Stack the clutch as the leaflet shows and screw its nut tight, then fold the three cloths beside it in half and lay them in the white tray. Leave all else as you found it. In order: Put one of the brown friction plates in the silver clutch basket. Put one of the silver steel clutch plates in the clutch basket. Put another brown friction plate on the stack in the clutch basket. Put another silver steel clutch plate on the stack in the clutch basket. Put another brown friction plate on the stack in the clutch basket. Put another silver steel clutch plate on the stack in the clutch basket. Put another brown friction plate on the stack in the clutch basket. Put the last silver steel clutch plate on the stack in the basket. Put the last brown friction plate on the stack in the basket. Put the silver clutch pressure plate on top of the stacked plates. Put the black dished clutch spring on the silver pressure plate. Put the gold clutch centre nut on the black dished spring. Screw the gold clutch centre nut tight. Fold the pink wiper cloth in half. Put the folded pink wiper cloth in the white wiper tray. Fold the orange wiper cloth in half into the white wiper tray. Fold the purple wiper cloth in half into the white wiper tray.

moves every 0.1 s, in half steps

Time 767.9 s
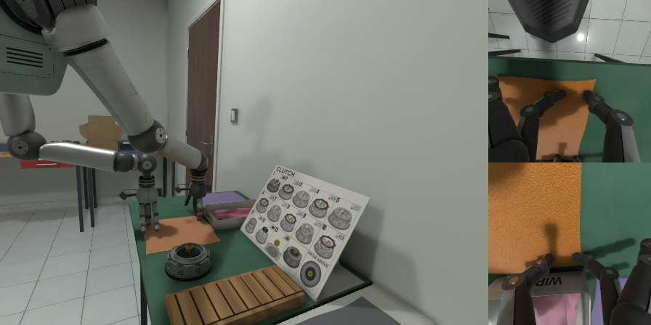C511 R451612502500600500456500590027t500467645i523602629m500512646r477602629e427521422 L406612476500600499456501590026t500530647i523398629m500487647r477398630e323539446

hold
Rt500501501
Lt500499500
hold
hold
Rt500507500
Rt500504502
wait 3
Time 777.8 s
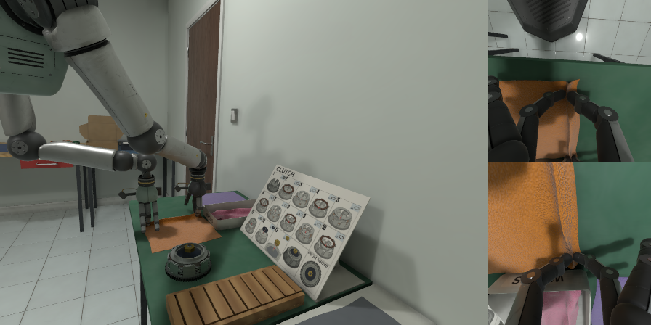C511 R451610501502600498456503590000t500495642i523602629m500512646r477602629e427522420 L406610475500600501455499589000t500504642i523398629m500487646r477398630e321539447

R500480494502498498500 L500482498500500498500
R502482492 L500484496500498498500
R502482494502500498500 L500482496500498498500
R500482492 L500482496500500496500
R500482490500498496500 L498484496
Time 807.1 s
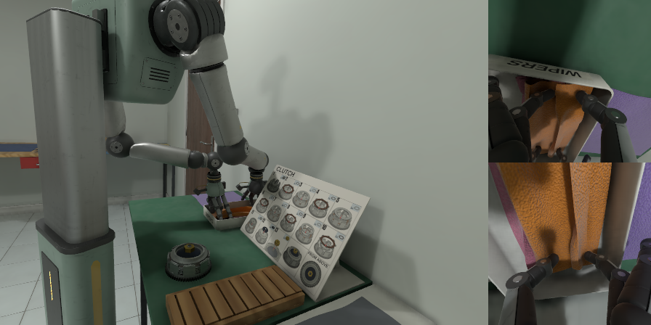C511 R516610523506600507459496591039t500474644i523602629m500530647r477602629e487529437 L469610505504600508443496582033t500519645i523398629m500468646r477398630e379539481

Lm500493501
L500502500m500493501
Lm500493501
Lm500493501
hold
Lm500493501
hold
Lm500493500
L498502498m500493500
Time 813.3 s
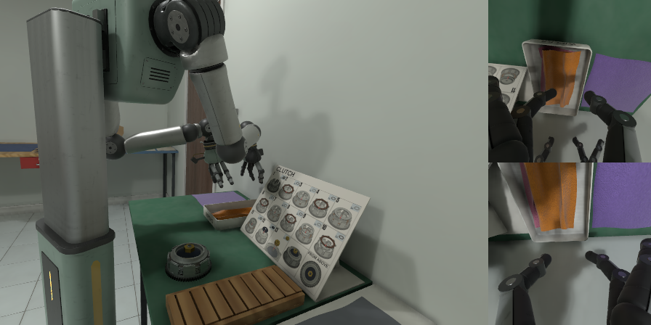C511 R514575529526596504455508589053t500462645i523602629m500533648r477602629e486528439 L470576507521598505454505589043t500533645i523398629m500472648r477398630e376539474

Rm500497501 Lm500505500
Rm500496500 Lm500505500
Rm500496500 Lm500505500
Rm500495500 Lm500505500
Lm500505499
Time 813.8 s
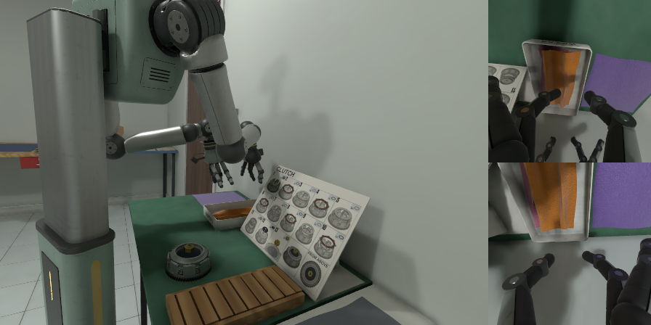C511 R514575529526597504455508589043t500467645i523602629m500527648r477602629e486528439 L470576507521598505454505589036t500533645i523398629m500479648r477398630e376539474

Rm500496500 Lm500505499
Rm500495500 Lm500505499
Rm500495500 Lm500505500
Rm500495500 Lm500505500
Rm500495500 B500500501
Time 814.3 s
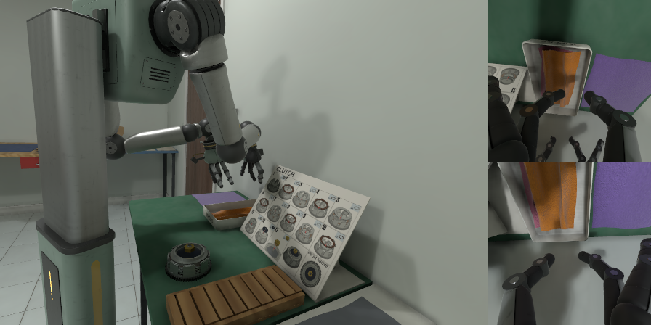C511 R514575529526597504455508589036t500467645i523602629m500521648r477602629e486528439 L470576507521598505454505589029t500533645i523398629m500486647r477398630e376539474

Rm500495499 Lm500502499 B503504510
Rm500495499 B507511527
Rm500494499 B510518544
B513523556
B514525560
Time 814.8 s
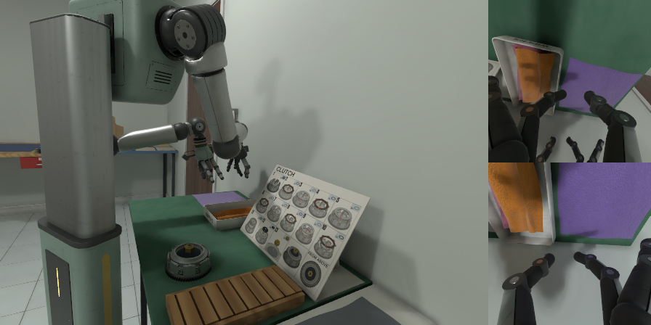C511 R494575553525597508442508581029t500467645i523602629m500514647r477602629e481528457 L453576525520598508442505581027t500533645i523398629m500487646r477398630e367539477

B514524559
B511520549
B508514535
B503507517
hold
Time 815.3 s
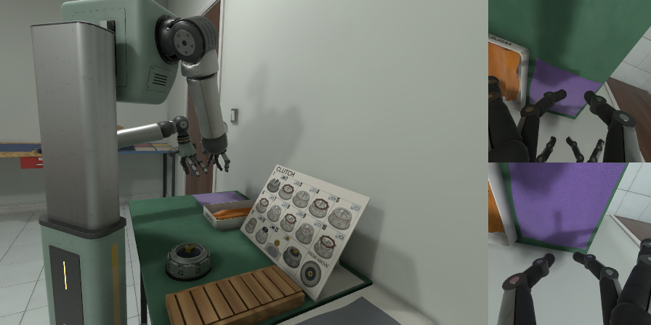C511 R471575572524596511432509573028t500467645i523602629m500513647r477602629e470529477 L435576539519598510431506572027t500533645i523398629m500487646r477398630e354539480

hold
hold
L498500502
hold
hold
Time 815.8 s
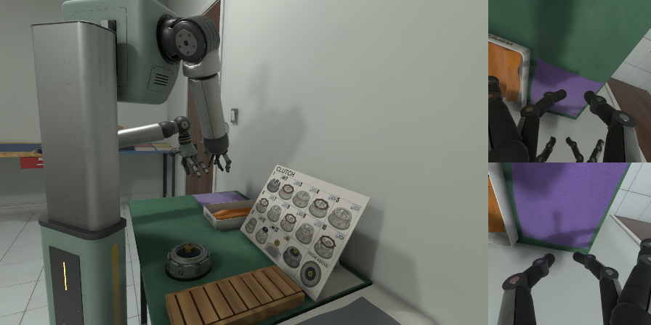C511 R472575571524597511432508573028t500467645i523602629m500513647r477602629e470528477 L436576538519598510431505573027t500533645i523398629m500487646r477398630e354539480

hold
hold
hold
hold
R498506498e500506504 L498506500e504506502
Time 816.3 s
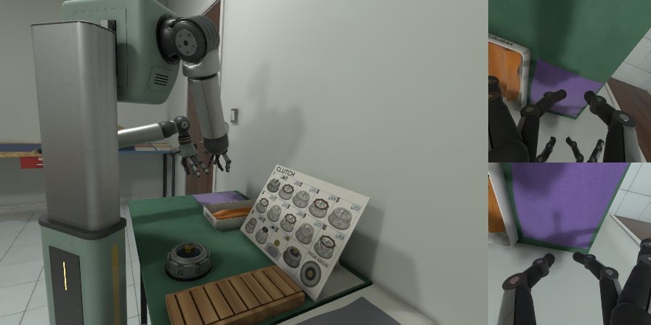C511 R472575571524596511432508573028t500467645i523602629m500513647r477602629e470528477 L436576538519598510432505573027t500533645i523398629m500487646r477398630e354539480

R498520500e500520504 L498520500e504520502
R500534500e500534502 L500534498e502536500
R500544498e502540502 L500546498e502542500
R500550496e502542502 L500552498e500542500
R500544498e502540502 L498544498e502540500
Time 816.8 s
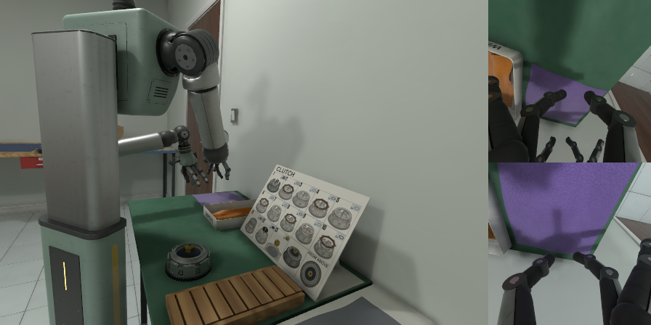C511 R472587571524597511432508573028t500467645i523602629m500513647r477602629e470537477 L436588538519598510431505573027t500533645i523398629m500487646r477398630e354548480

R498538498e500538502 L498538498e502540500
R498536498e500538504 L498538498e504540500
R498532498e498540504 L500534498e504540502
R498520498e496532504 L500520498e506534502
R498506498e498516504 Le504516502
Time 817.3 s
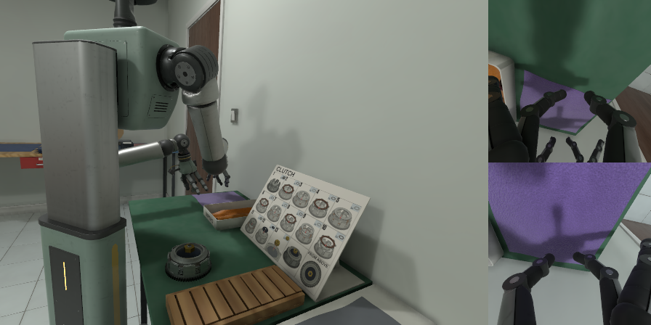C511 R472595571524597511432508573028t500467645i523602629m500513647r477602629e470548477 L436596538519598510431505573027t500533645i523398629m500487646r477398630e354559480

hold
hold
hold
hold
R504500506502502500500 L500498508500502500500
R509500514502506500500 L501498518502506500500
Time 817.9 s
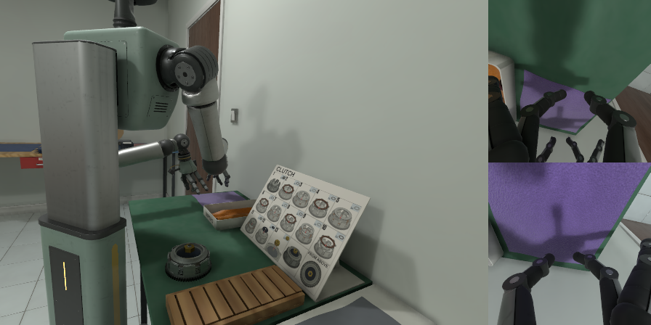C511 R472595572524596512433508573028t500467645i523602629m500513647r477602629e470548478 L436596539519598510432505573027t500533645i523398629m500487646r477398630e355559480

R511500521502508500500 L503500528502510502500
R513502527504510500500 L506502538502512502500
R516504533506514498500 L506504546502512502500
R520506537506514498500 L506508548504514502500
R520510537506514498500 L504510548504516502500
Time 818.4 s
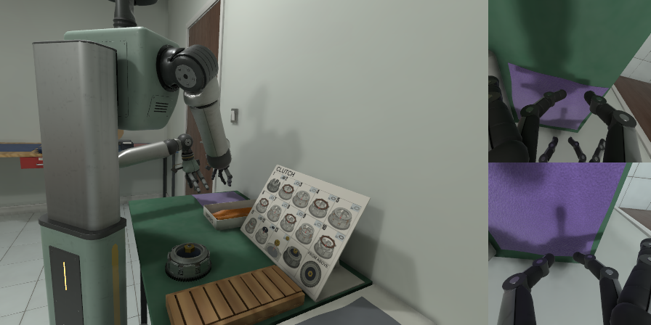C511 R477596580526596512441506581028t500467645i523602629m500513647r477602629e473543485 L437597550518598510440503580027t500533645i523398629m500487646r477398630e361558485

R516512533506514498500 L504512544502514502500
R513514529506512498500 L504514540502512502500
R513516527504510498500 L504516536504512502500
R511518525504508498500 L504518532504510500500
R509518522504508498500 L501518528502508500500
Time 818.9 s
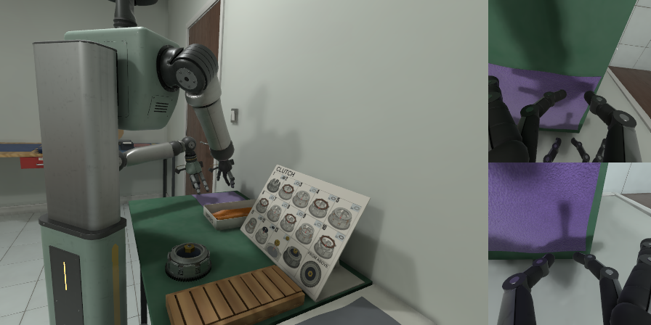C511 R481601590529595513451503587028t500467645i523602629m500513647r477602629e475536493 L439602561518598510451500587027t500533645i523398629m500487646r477398630e366556491

R509522518504508498500 L501522522502506500500
R507524516502506498500 L501524520502506500500
R505528512502504498500 L501528514502506502500
R502526508 L500526510502504500500
R502522502502502500500 L498522506
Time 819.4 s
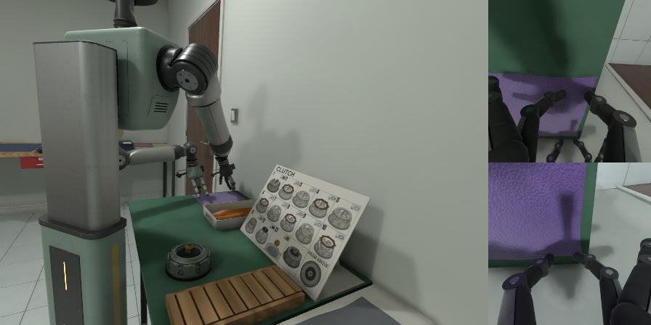C511 R484609594532594513455503589028t500467645i523602629m500513647r477602629e472531499 L439609567518598510456499590027t500533645i523398629m500487646r477398630e367556495

R500516500 L498516502
hold
L500502498
hold
hold
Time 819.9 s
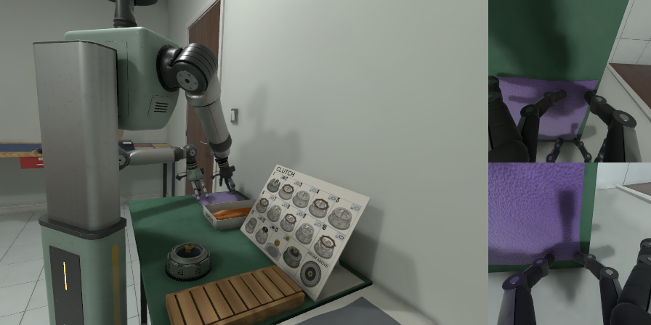C511 R484611594532594513456502590028t500467645i523602629m500513647r477602629e471530500 L439612567518598510456499590027t500533645i523398629m500487646r477398630e367556495

hold
R500500496 L502500498
R500502494 L502502498
R500504494 L502502498
R500504496 L500502498
hold
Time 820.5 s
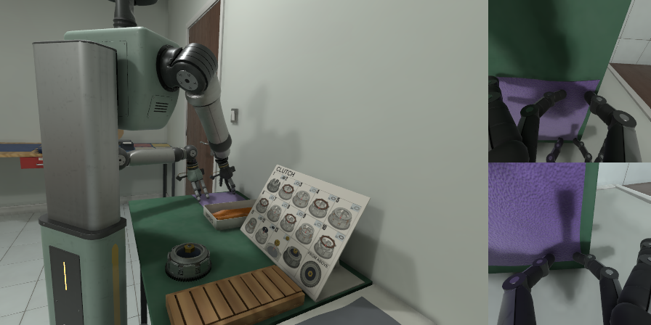C511 R484612594532594514456502590028t500467645i523602629m500512646r477602629e471530500 L439612567518598511455499590027t500533645i523398629m500487646r477398630e367555496

Rm500501500
hold
Rm500502501
Rt500501500m500503502
Rm500502501
L500500498
L500502500
Rm500501501 L500504500
Rt500499500 L500506500
Rm500500501 L500504500t500500499
hold
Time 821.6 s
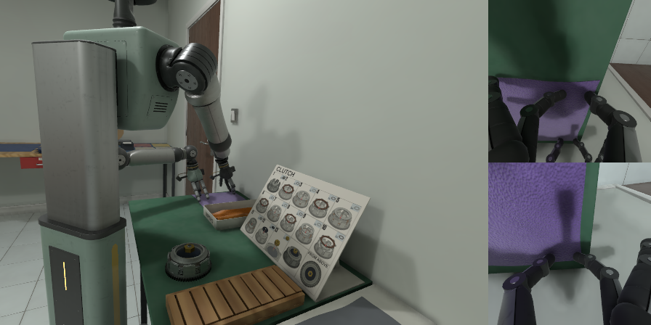C511 R484612594532594514456502590028t500467645i523602629m500513646r477602629e471530500 L440613567518598511456499590027t500533645i523398629m500487646r477398630e367555496

R500498498500500500500m500499501 L500500500
hold
Rm500500501
Rm500501500
Rm500502500 Lt500500501
Rm500503500
R500500498m500503500
R500502498m500503500 L500502498
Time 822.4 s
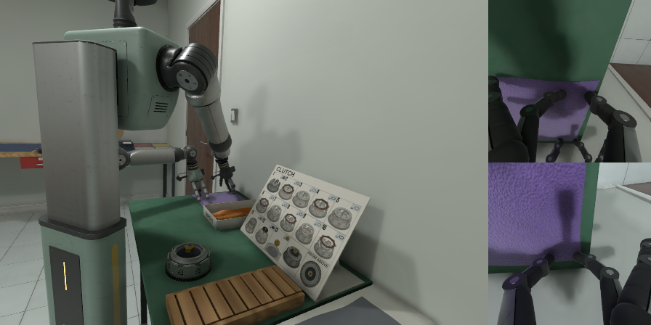C511 R484612594531594514456502590028t500467645i523602629m500513646r477602629e472530500 L440613567518598510456499590027t500533645i523398629m500487646r477398630e367555496

Rm500502500
Rt500501500
Rm500502501 Lt500500499
Rm500500501
Rm500498501 Lt500499499
Rm500497501
hold
Rm500499501 Lt500500501
Rm500501501
Rm500502500 L500502500
Rm500503500
Lt500501500
Rm500503500
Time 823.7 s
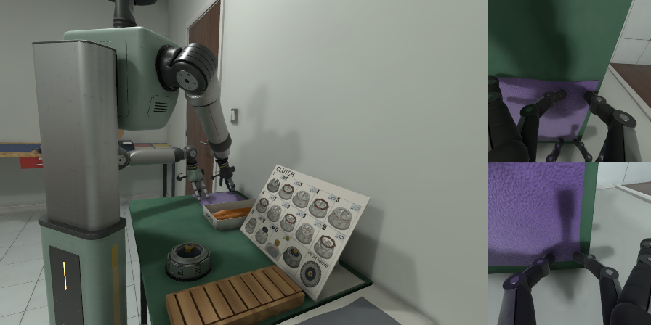C511 R484612594532594514456502590027t500468645i523602629m500513646r477602629e471530500 L440613567518598511456499590027t500532645i523398629m500488646r477398630e367555496

Rt500499500m500503500 Lt500502500
Rt500498500m500503501
Rt500497500 Lt500501500
Rt500496500m500501501 Lt500497502
Rm500499501
Rm500498501
Rt500501500m500497500 L500504498
Rm500498501
Rt500502500m500500501 Lt500498500
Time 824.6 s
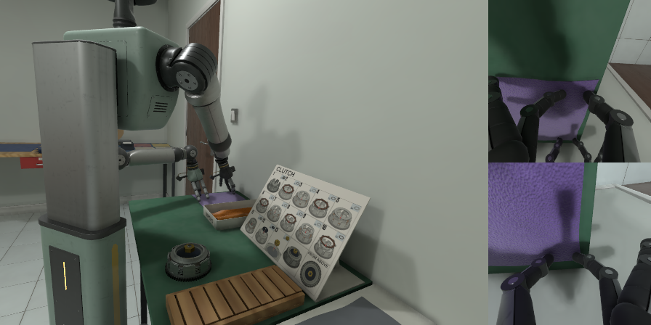C511 R484612595531594514456501590028t500466645i523602629m500511647r477602629e471530500 L439612567518598511455498589026t500531647i523398629m500487646r477398630e367555496

Rm500501501
Rm500503500
Rm500504500
hold
Rm500504501
Rt500501500
Rt500503501
Rt500503502m500502501
Rt500510498m500501501
Rt500510498m500499501
hold
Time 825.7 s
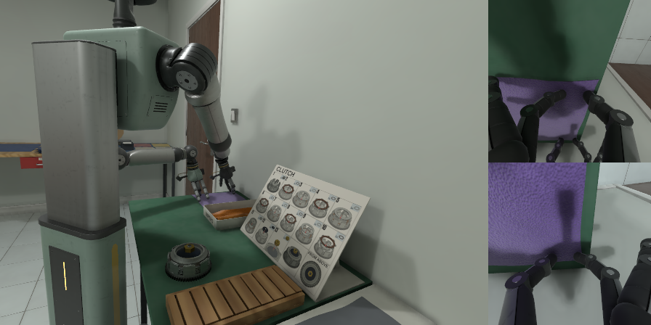C511 R484612594532594514456502590022t500473645i523602629m500513646r477602629e471530500 L439612567518598511455498589026t500531647i523398629m500487646r477398630e367555496

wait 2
Rm500501501
Rm500502501
Rm500503501
Rm500504501
Rm500505501
Rm500506502
Rt500502501
Rt500491501m500505502
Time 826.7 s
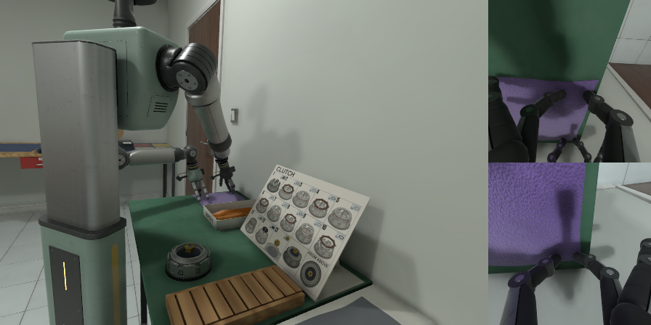C511 R484612594532594514456502590017t500478644i523602629m500513646r477602629e471530500 L439612567518598511455498589026t500531647i523398629m500487646r477398630e367555496

Rm500504502
Rt500491501
Rt500492501m500503502
hold
hold
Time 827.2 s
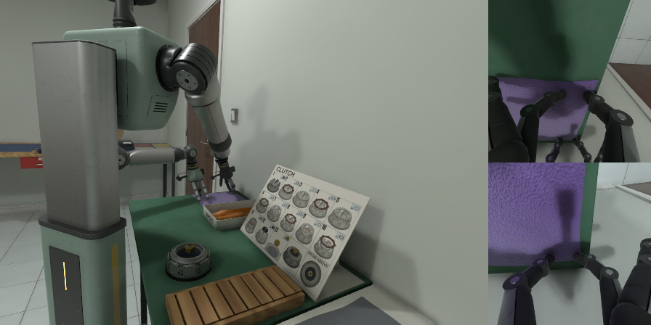C511 R484612594532594514456502590029t500466645i523602629m500513647r477602629e471530500 L439612567518598511455498589026t500531647i523398629m500487646r477398630e367555496

Rt500498500m500503501
Rm500504501
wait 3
Rt500500499
L500506496500500500500
R500502498m500503501
Rm500502501 L500506498500500500500
Rm500502501
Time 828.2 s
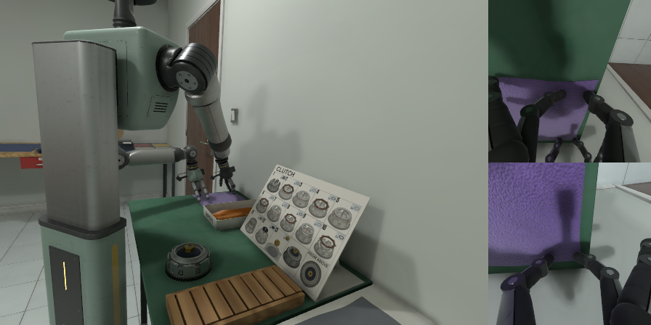C511 R484612594532594514456501590029t500466644i523602629m500513646r477602629e471530500 L440612567518598512455497589026t500531647i523398629m500487646r477398630e366555496

Rm500501501
Rt500500501
R500498498m500500501 L500500500500500500500
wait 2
Rm500501501
Rm500502501
Rm500503502
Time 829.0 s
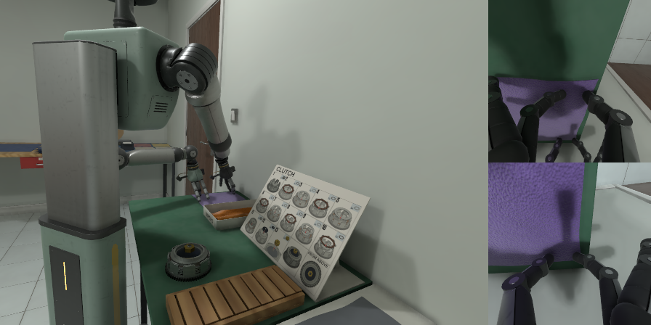C511 R484612595531594514456502590029t500466645i523602629m500512647r477602629e471530500 L440612568518598513455497589025t500530647i523398629m500487646r477398630e366555496

R500502498502500500500m500504502
Rm500505501 L500502498
R502502496m500505501
hold
Rt500499499
Rt500498499m500504501
Rt500497499
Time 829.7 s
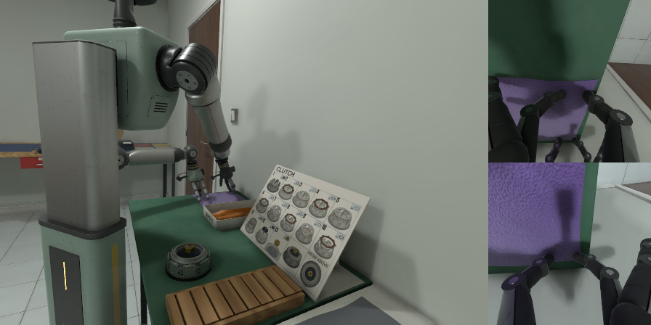C511 R484612594532594514456501590029t500466645i523602629m500513646r477602629e472530500 L440612567518598513455496589025t500530647i523398629m500487646r477398630e366555497

R500502498t500499500m500505502 L500502498502500502500
Rm500504502
R500502498498500500500m500503502
Rm500502501 Lt500498501
Rt500501500m500501501
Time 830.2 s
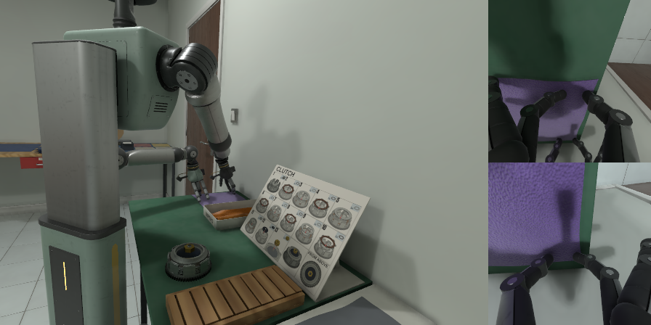C511 R484612595531594514456501590030t500465644i523602629m500512646r477602629e471530501 L440612567517598514455495589024t500530647i523398629m500488646r477398630e365555497

R500498498 L500500500t500498501
Rm500501501 L500500498
Rm500501501 Lt500498500
hold
Rm500502501
Rm500503501 Lt500489497
Rm500504501 Lt500487496
Rm500504502 Lt500488497
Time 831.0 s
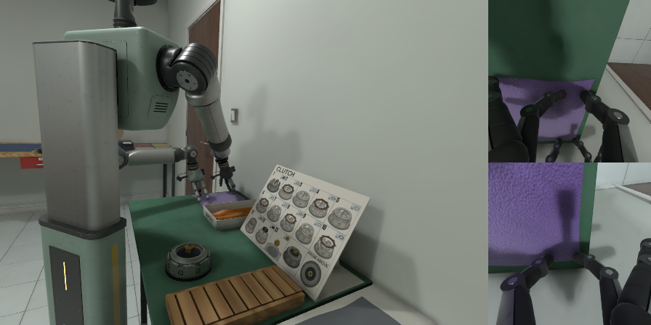C511 R484612595531594514456502590029t500465644i523602629m500512646r477602629e471530501 L440612567517598514455495589017t500523646i523398629m500488646r477398630e365556497

Rm500505502
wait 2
Rm500505501
hold
Rm500506502
Rm500505502
Rm500504502
hold
Rm500503501
Rm500502501
R500500498502500500500
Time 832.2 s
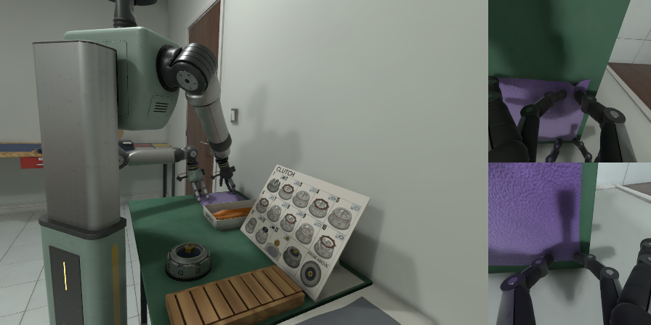C511 R484612595531594514456501590030t500465644i523602629m500513646r477602629e471530500 L440612567517598514455495589010t500516644i523398629m500488646r477398630e365556497

R500502498 L500502500
R500502496502498502500
hold
R500502498500500500500
Rt500500501
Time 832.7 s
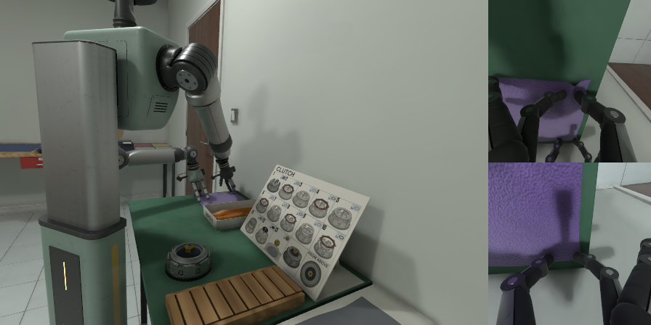C511 R484612595531594515455500589029t500465644i523602629m500513646r477602629e472531500 L440613567517598514455495589010t500516644i523398629m500488646r477398630e365555497

hold
Rt500505501
Rt500503502
Rt500510498
Rt500510498
Rm500499500
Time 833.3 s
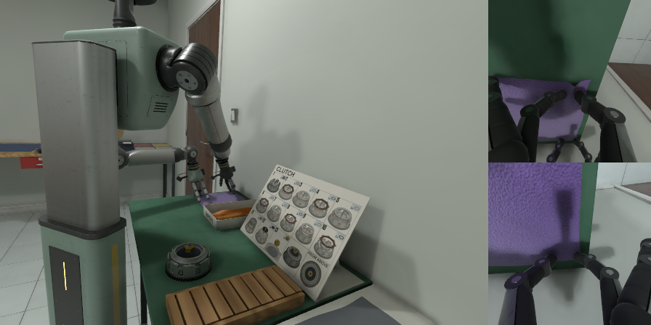C511 R484612595531594515455500589023t500472644i523602629m500513647r477602629e472530500 L440613567517598513455495589010t500516644i523398629m500488646r477398630e365555497

hold
R500502496
hold
Rm500502501
Rm500503501
hold
Rm500504501
hold
Rt500495501
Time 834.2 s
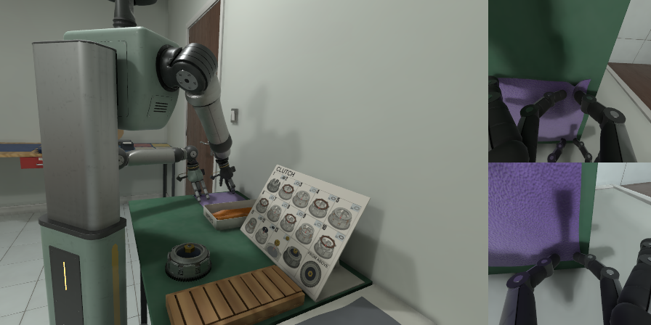C511 R484612595531594515455500589020t500476644i523602629m500513646r477602629e472531500 L440613567517598513455495589010t500516644i523398629m500488646r477398630e365555497

Rt500491501
Rt500491501m500502501
Rt500489501
Rt500488501m500501501
Rt500488501m500500501
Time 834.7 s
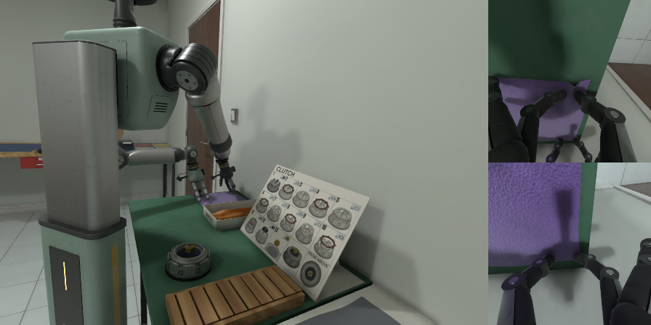C511 R484612595531594515455500589029t500466645i523602629m500513646r477602629e472531500 L440613567517598513455495589010t500516644i523398629m500488646r477398630e365555497

Rt500488501
Rt500492501
Rt500497501
hold
Rt500509499m500501500
Rt500511499m500502500
Rt500511499
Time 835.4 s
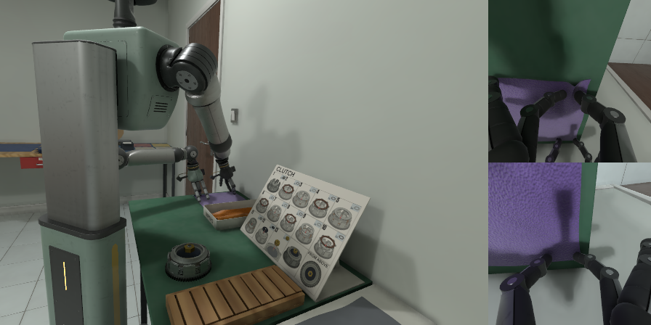C511 R484612595531594515455500589031t500464645i523602629m500513647r477602629e472531500 L440613567517598513455495589010t500516644i523398629m500488646r477398630e365555497

Rt500511498
Rt500510498m500501500
R500502496502500502500
R500502496504498502500t500499500m500500501
R500502496504498502500t500493501
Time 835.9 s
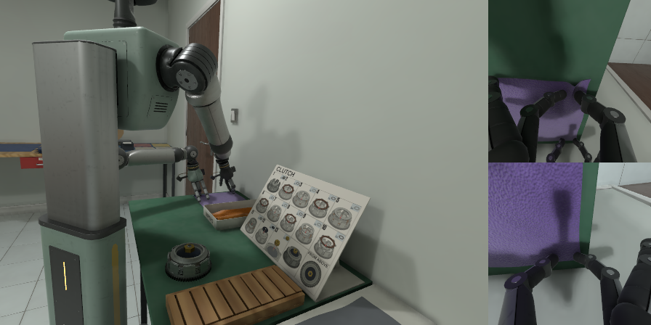C511 R484612595530594517454498589022t500473643i523602629m500513646r477602629e473532498 L440613567517598513455495589010t500516644i523398629m500488646r477398630e365555497

R500502496504498502500t500488502m500499501
Rt500488502
Rt500488502
Rt500488501
Rt500488501
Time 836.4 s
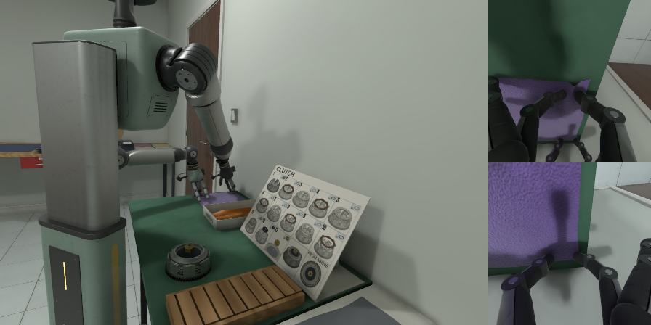C511 R484611595529594519454497589029t500466644i523602629m500512647r477602629e473533497 L440613567517598513455495589011t500516644i523398629m500488646r477398630e365555497

Rt500499502
Rt500503502m500501499
hold
hold
R502506496502500502500
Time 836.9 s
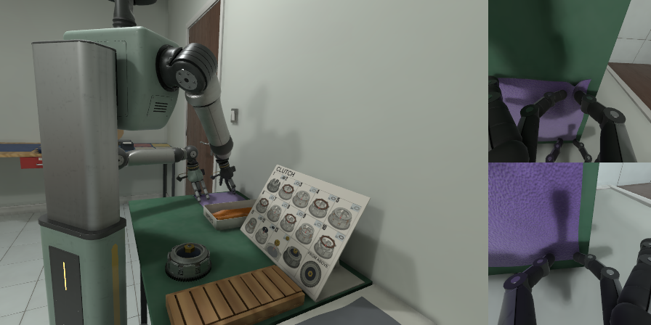C511 R484611594529594518454497589028t500467646i523602629m500513646r477602629e473533497 L440613567517598514455495589010t500516644i523398629m500488646r477398630e365555497

hold
hold
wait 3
R500508498500500500500
R500508498498502498500
R500508498496502498500
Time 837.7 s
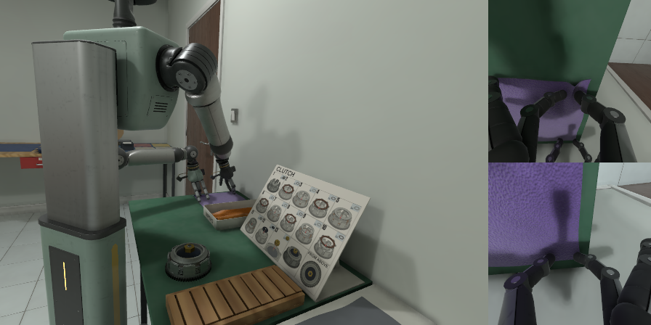C511 R484611594530594517455498589028t500467646i523602629m500513646r477602629e473532498 L440613567517598514455495589010t500516644i523398629m500488646r477398630e365555497

R502508498496502498500
hold
hold
R500506498500500500500
R500506498498500500500
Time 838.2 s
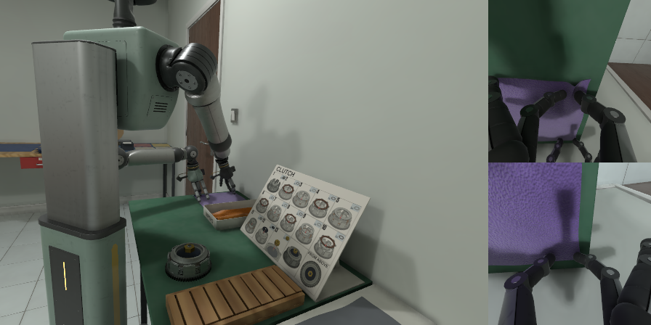C511 R484612595532594514456502590028t500468646i523602629m500513646r477602629e471530501 L440613567517598514455495589010t500516644i523398629m500488646r477398630e365555497

R500504498498500500500
R500504496498502500500
hold
Rt500501501m500500501
Rt500502501m500498501
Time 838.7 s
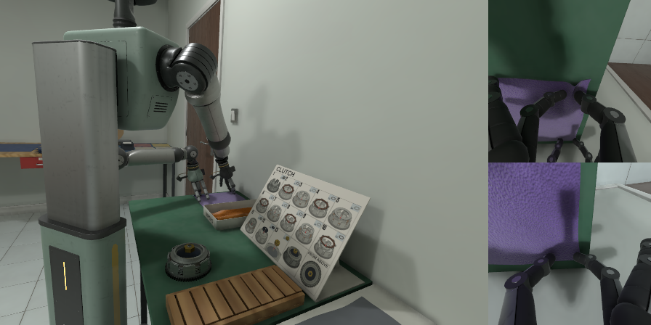C511 R484612595532594512457503590028t500468647i523602629m500513646r477602629e470528502 L440613567517598513455495589010t500516644i523398629m500488646r477398630e365555497

Rm500497500
Rt500509499m500498500
Rt500512497
Rt500512497m500501500
Rt500510497
Rt500507498m500503501
